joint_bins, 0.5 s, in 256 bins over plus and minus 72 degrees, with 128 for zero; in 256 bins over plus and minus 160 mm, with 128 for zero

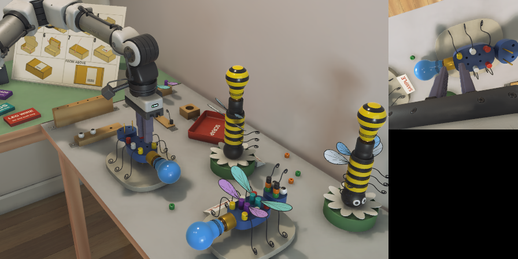R joints -43 103 91 122 -101 -82 -76, 625 -129 898, -1 0 -100, 5 100 0, 22. Torso joints 602. Base. Camera 135 -984 1493, 52 69 -51, 80 -60 0

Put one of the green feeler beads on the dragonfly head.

148 122 126 121 132 123 207 52 128 128 128 128
